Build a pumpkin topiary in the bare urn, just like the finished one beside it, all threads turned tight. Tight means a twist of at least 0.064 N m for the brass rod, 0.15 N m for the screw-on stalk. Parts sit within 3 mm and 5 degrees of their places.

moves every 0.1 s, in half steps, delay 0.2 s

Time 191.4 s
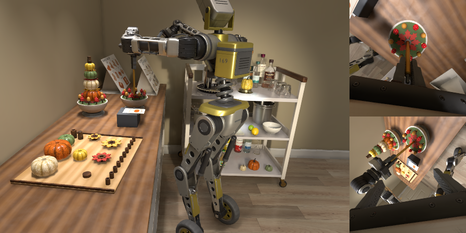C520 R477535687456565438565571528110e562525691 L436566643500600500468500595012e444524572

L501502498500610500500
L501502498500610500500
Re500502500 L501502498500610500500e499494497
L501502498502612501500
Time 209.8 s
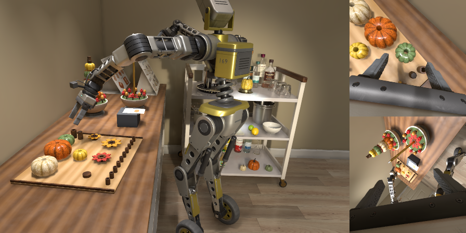C520 R477534687455565438565571528110e562525691 L389603499453582466443502582083e466520485

L483512398500478504510
L487512416500478504500
L491512439498478503504
L494510466498482503500
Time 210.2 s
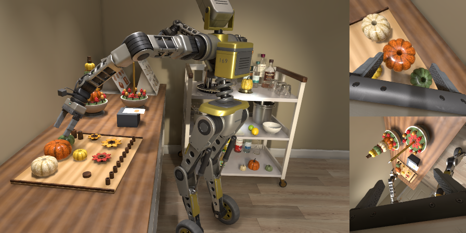C520 R477534687456565438565571528110e562525691 L386606477457580458431500572104e466520485

L498508483498488503500
hold
hold
hold
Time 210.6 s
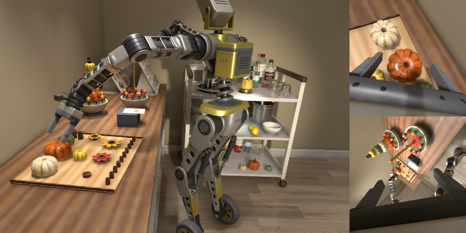C520 R477534687456565438565571528110e562525691 L385608472460579453424500565108e464521486

hold
L498514499
L498532499
L497548501500502500500
L497556501
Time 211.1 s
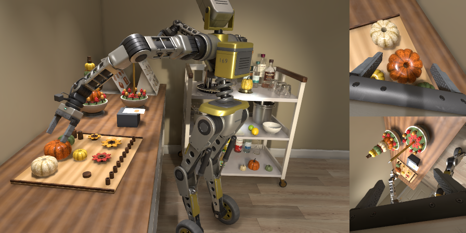C520 R477534687456565438565571528110e562525691 L385610472459579454424500565108e463523488

L498548499
L500532500
L500516500
hold
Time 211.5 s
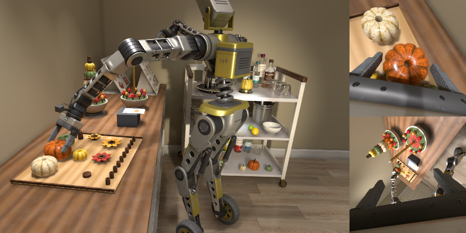C520 R477534687456565438565571528110e562525691 L385621472459579454425500566108e458527492

hold
L500500500500500500486
hold
hold
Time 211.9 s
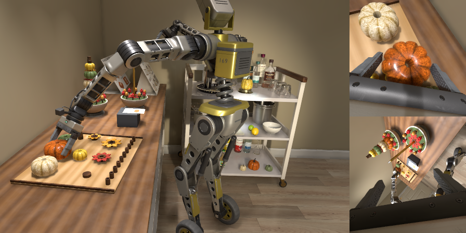C520 R477534687456565438565571528110e562525691 L385622472459579454425500566108e458527493

hold
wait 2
L500484500
L500464504
L503440515500502500500
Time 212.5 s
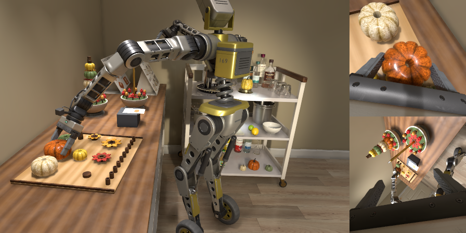C520 R477535687456565438565571528110e562525691 L385622472459579454425500566098e458527492

L506426534500508500500
L505422554500520500500
L507428571500530500500e543478467
L509436584500532500500
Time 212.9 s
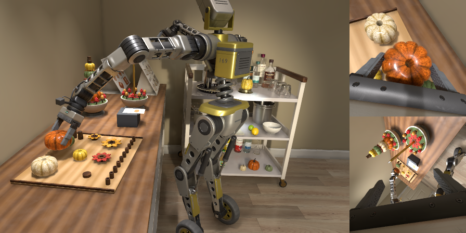C520 R477534687456565438565571528110e562525691 L385608478457579456428500570098e465520485

L510444594500530500500
L512450598500528500500
L511454599500526500500
L512458602500524500500
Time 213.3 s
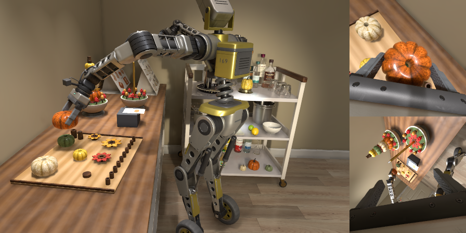C520 R477534687456565438565571528110e562525691 L388594497448579467447500585098e471517481

L513460605500524500500
L514462603500526500500
L516462604500528500500
L517462605502530501500
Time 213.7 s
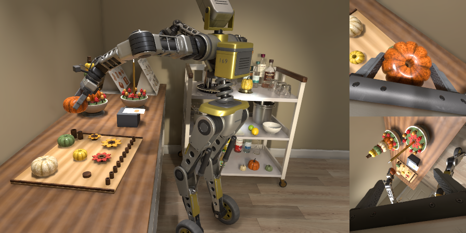C520 R477534687456565438565571528110e562525691 L391585519443579477464500593098e469518483

L520464604502530501500
L521464603500530500500
L523462604500530500500
L525462603500530500500
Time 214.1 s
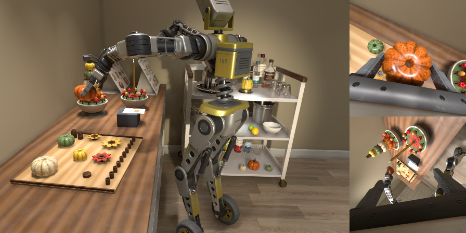C520 R477534687456565438565571528110e562525691 L395577542439579491486500599098e464521487

L528462602500530500500
L531462602500530500500
L533462603500530500500
L534462601500530500500
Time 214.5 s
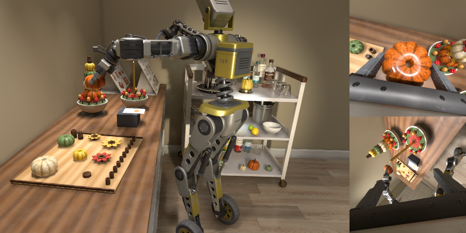C520 R477534687456565438565571528110e562525691 L401568565438579505509500600098e456524495

L535462599500530500500e460506556
L537464598500530500500e462500561
L540462598502530501500e466502561
L543462597503528499500e468498571
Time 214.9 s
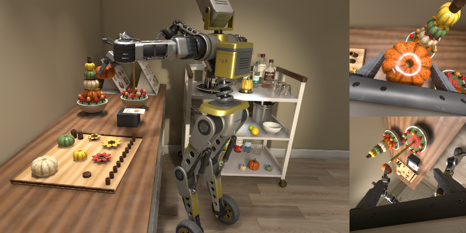C520 R477534687456565438565571528110e562525691 L409560587441579519531500595098e447526508

L543462597501524498500
L543464597500522500500
L544464595500520500500
L545464593500520500500
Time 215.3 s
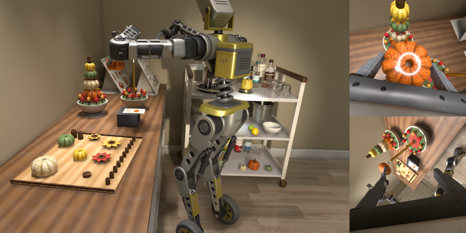C520 R477534687456565438565571528110e562525691 L418552609447579531550500587098e440525525

L546464596502522501500
L546466596502526501500
Re500502500 L542470590502530501500e501482570
L534480569500530500500
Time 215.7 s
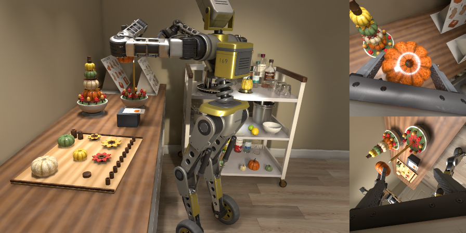C520 R477534687456565438565571528110e562525691 L428544630452579539563500577098e438523545

L523488544500526500500
L512496523502520501500
L506500510502512501500
hold
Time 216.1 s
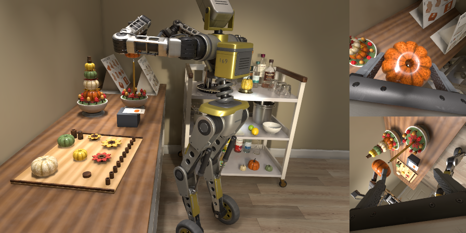C520 R477535687456565438565571528110e561525691 L435540644461579548578500563098e438522552

L500500500
hold
hold
L500514500499500497500
L499528502498500496500
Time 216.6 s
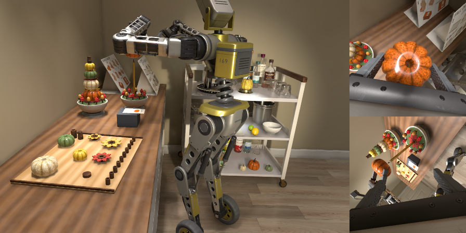C520 R477535687456565438565571528110e561525691 L435540644463578550580500560098e438522551

L497536501
L500538500
L501542498
L500546500
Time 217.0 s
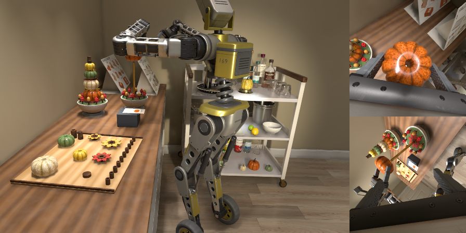C520 R477535687456565438565571528110e561525691 L435548645464580549580499560098e438525551

L500554500
L500564500
L500568500e502524489
L500568500
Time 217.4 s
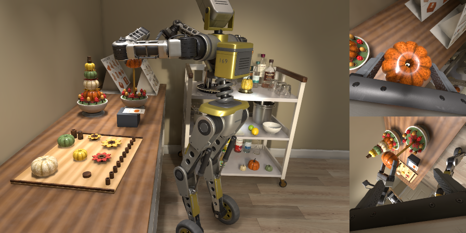C520 R477534687456565438565571528110e561525691 L435560645464580549580499560098e438531549

L500568500
L498570499
L498570499
L500570500
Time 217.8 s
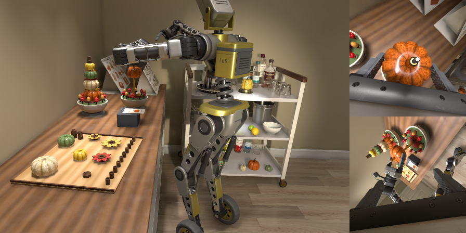C520 R477535687456565438565571528110e562525691 L435575645464580549580499560098e439537547

L500570500
L500566500e506522501
L500564500
L500560500
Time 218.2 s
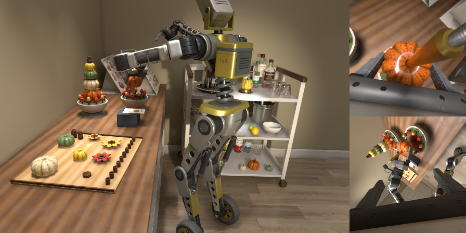C520 R477534687456565438565571528110e562525691 L435591645464580549580499560098e441544547

L500548500
L500530500
L500514500
hold
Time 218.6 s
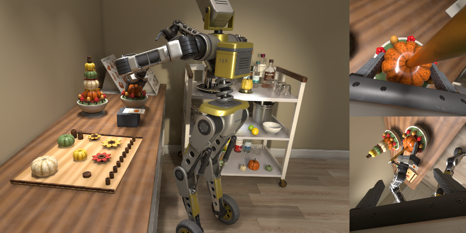C520 R477534687456565438565571528110e562525691 L435602645464580549580499560098e442548547

hold
L500500500500500500510
L500500500500500500504
hold
hold
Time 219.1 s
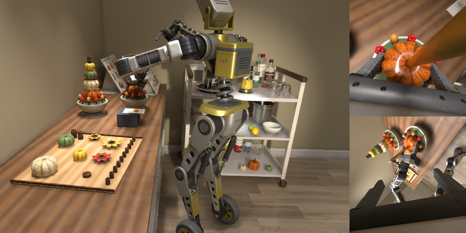C520 R477534687456565438565571528110e562525691 L435602645464579549580499560108e442549547

hold
hold
L500484500
L502468497
L512450484
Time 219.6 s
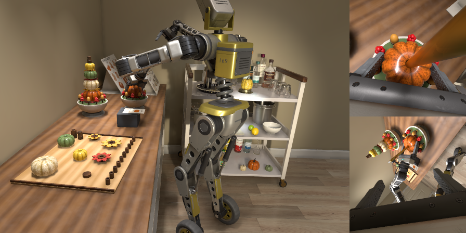C520 R477535687456565438565571528110e562525691 L435601645464580549580499560102e442548547

L520442465
L518458438498492499500e493476452
L505482417498482499500e497478438
L484504405500472500500
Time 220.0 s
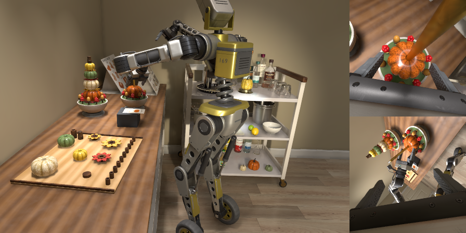C520 R477534687456565438565571528110e562525691 L438590637463580548579499562102e441543541

L468516400500466500500
L462522399498466499500
L462522399500466500500
L462522399500464500500
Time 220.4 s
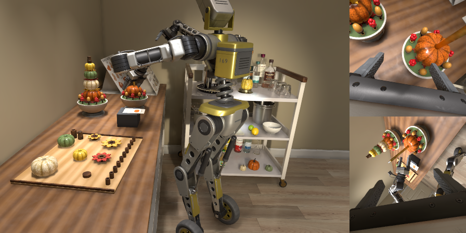C520 R477534687456565438565571528110e562525691 L432593615453580538562499578102e442541524

L465520398498464499500
L467520397498464499500
L472522398500464500500
L479522397500464500500
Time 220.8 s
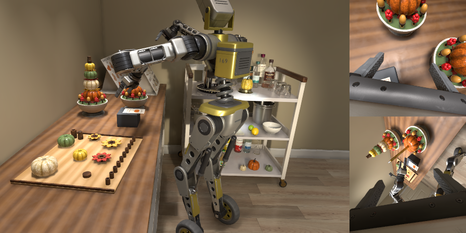C520 R477534687456565438565571528110e562525691 L424597592445580524539499592102e447537509

L484520396498464499500
L489520396498464499500
L494522395500464500500
L499522395500464500500
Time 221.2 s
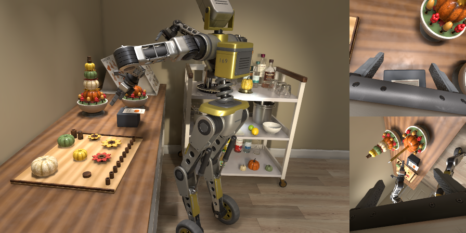C520 R477534687456565438565571528110e562525691 L421602569441580508512499599102e453531498

L506520395500464500503
L512520396499466497500
L515520395499466497500
L520522394500468500500e531470474
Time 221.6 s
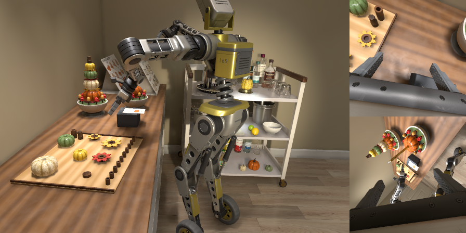C520 R477534687456565438565571528110e562525691 L422606546441581492485499599105e460523490

L524520396500472500500
L525520399500476500500
L526522397498476499500
L525524401498472499500
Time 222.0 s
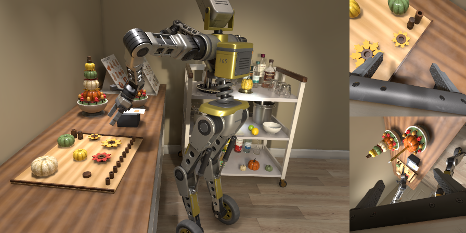C520 R477534687456565438565571528110e561525691 L426611523445581479464499593105e467515485

L523524409498468499503
L516520433500470500500
L511516458500476500500
L509512477498482499500
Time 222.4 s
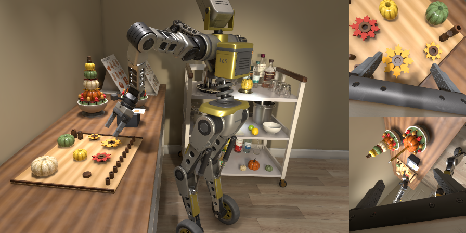C520 R477534687456565438565571528110e561525691 L431616504451581467444499583108e470511483

L504508489498490499500
L501504498500496500500
hold
hold
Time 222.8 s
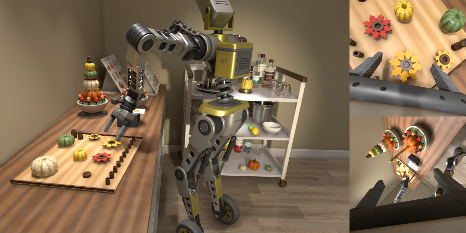C520 R477534687456565438565571528110e561525691 L432618501454581463437500577108e469513484

hold
L497510501
L497520501
L498530499
L498536499
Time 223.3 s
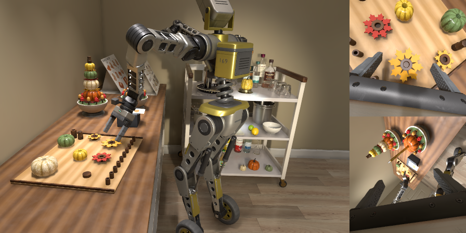C520 R477534687456565438565571528110e561525691 L432619501454581463437500577108e467514484

L497530501
L499522502
hold
hold
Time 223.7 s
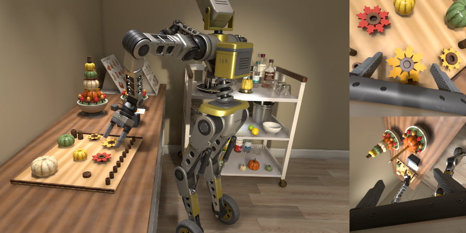C520 R477534687456565438565571528110e561525691 L431626501454581463437500577108e464519487

L500500500
L500500500501500498475
hold
hold
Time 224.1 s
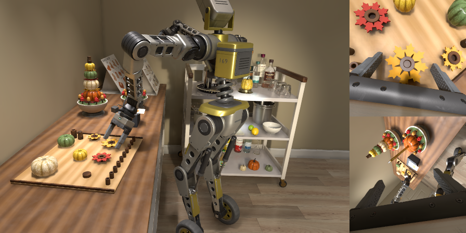C520 R477534687456565438565571528110e561525691 L432627501455581463437500578107e464519487

hold
hold
hold
hold
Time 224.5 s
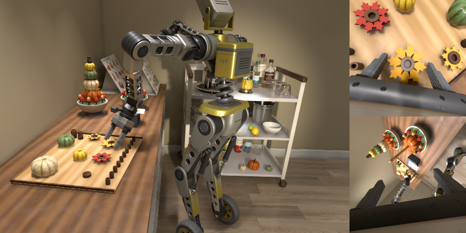C520 R477534687456565438565571528110e561525691 L431627501455581463437500577086e464519487

hold
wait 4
L499486502
L499472506500504500500
L497462526499516502500
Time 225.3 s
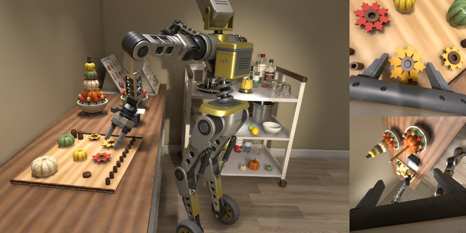C520 R477535687456565438565571528110e561525691 L431626501455581463437500577084e464518486

L492454549499526502500
L488446572500530500500
L488442588500528500500
L488442595500524500500
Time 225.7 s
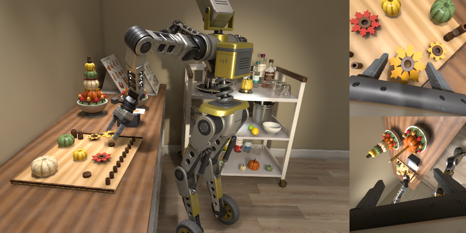C520 R477534687456565438565571528110e561525691 L430615511449581471451500587084e468514484

L486442596500522500500
L488444595500520500500
L488446595500520500500
L489446598500524500500
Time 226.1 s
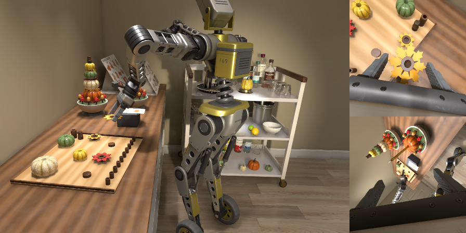C520 R477534687456565438565571528110e561525691 L427602532445581480466500594084e466515485

L489444598500526500500
L491444599500528500500
L494446598502528501500
L498446598502530501500
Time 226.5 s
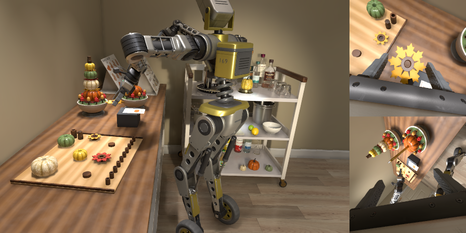C520 R477534687456565438565571528110e561525691 L425590554442581491485501599084e460522490

L498444598500530500500
L500444599500528500500e456526560
L502446599500528500500
L505444598500528500500
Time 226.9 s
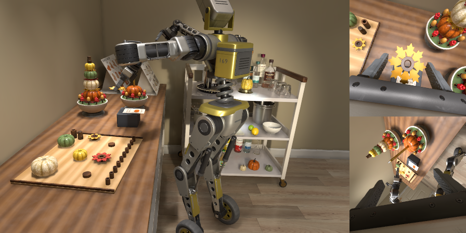C520 R477534687456565438565571528110e562525691 L425578576442581504508500600084e451529501

L510446598500528500500
L510446598502530501500
L512446598502530501500
L515444597500526500500
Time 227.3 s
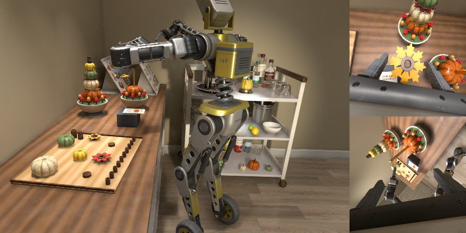C520 R477535687456565438565571528110e562525691 L427566597444581517530500596084e443533518

L515444597500522500500e480488590
L517446598502522501500e486480587
L517450598502524501500
L518456601500526500500
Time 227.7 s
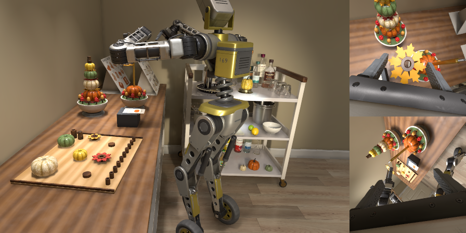C520 R477534687456565438565571528110e562525691 L430553619448581527547500588084e438531538

L518462596500530500500
L516478576500530500500
L511494553502526501500
L505508531502516501500
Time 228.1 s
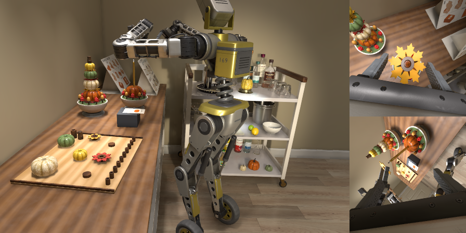C520 R477535687456565438565571528110e562525691 L434546639455581537565501576084e439528555

L502516517
L502512508
hold
hold
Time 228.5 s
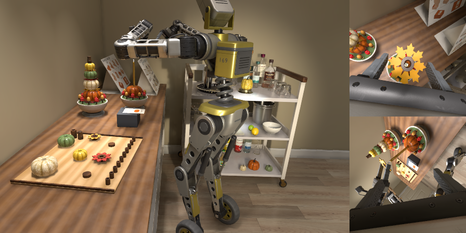C520 R477535687456565438565571528110e562525691 L435548644458581541570500572084e439529557

L498500499
hold
hold
L500512500
L500526500
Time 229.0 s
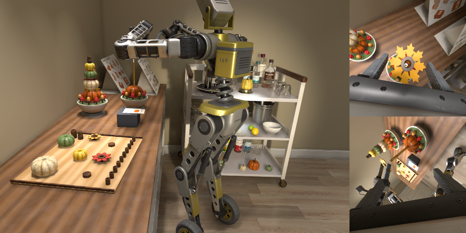C520 R477534687456565438565571528110e562525691 L435548644458581541570500572084e439529557

L500532500
L500532500
L500530500
L500528500
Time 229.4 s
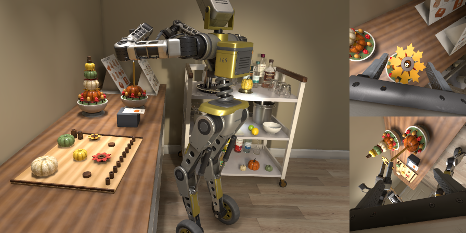C520 R477534687456565438565571528110e562525691 L435553644458581541570500572084e439532556

L500536500
L500548500e500516488
L500558500
L500562500
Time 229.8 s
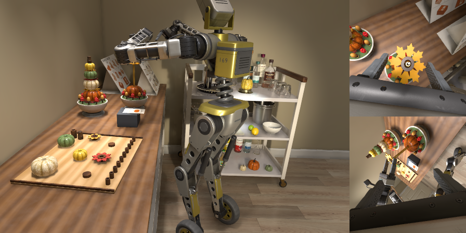C520 R477534687456565438565571528110e562525691 L435561644458581541570500572084e440536554

L501564498
L500564500
L500564500
L500564500
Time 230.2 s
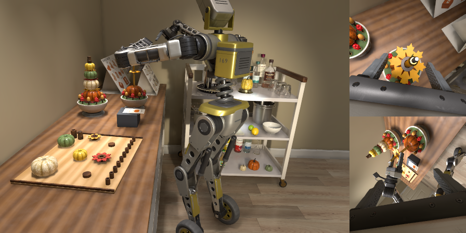C520 R477534687456565438565571528110e562525691 L435575644458581541570500572084e441542552

L500560500
L500554500e505516496
L500542500
L500528500
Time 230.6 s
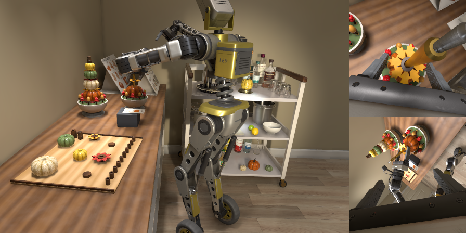C520 R477534687456565438565571528110e562525691 L435588644458581541570500572084e442547551

L500514500
hold
hold
hold
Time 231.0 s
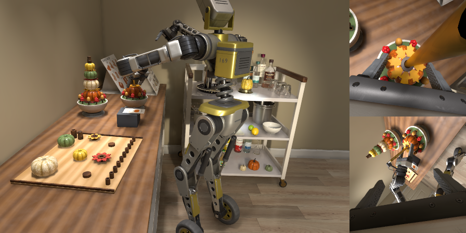C520 R477535687456565438565571528110e562525691 L435594644458581541570500572084e443549551

hold
L500500500500500500524
hold
hold
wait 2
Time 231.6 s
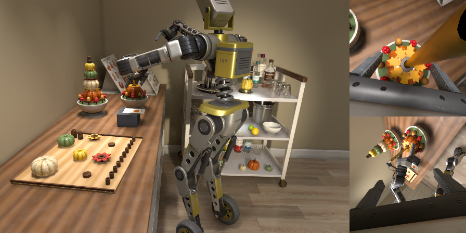C520 R477534687456565438565571528110e562525691 L435594644458581541570500572108e443549551

hold
L512496488
L524490475
L533482455500498500500
L532480433500494500500
L506484415500486500500
